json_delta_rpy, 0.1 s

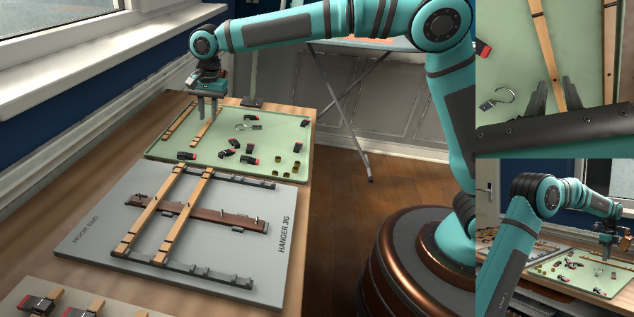R 915 -113 38, 0 0 -100, 99 -12 0, 27. Base. Camera 738 764 467, 7 -83 -55, -99 -12 4

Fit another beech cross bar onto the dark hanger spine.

{"arm": {"position": {"x": 0.1, "y": -0.1, "z": -3.4}}}
